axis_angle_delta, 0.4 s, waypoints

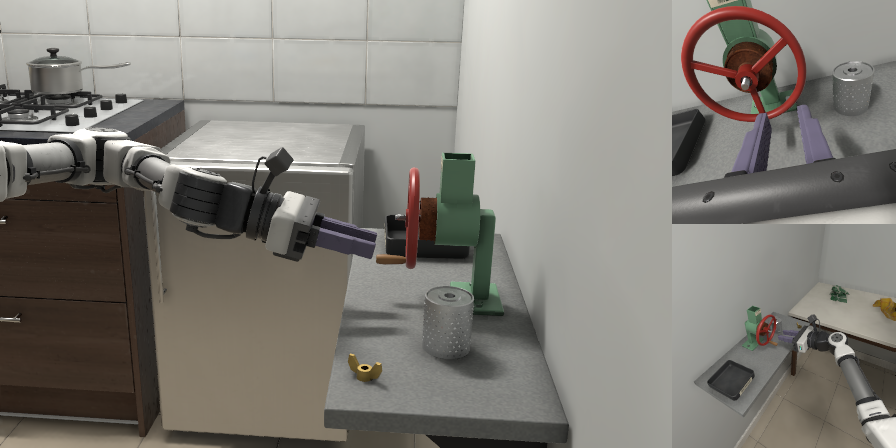R 776 80 89, 97 -1 -24, -1 -100 0, 29. Base. Camera 811 -800 421, -8 94 -33, 100 9 1

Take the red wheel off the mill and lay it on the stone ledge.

position: 0.3 3.0 -0.7; rotation: 0.00 -1.00 -0.01 13.0
base: 0.0 0.0 0.0
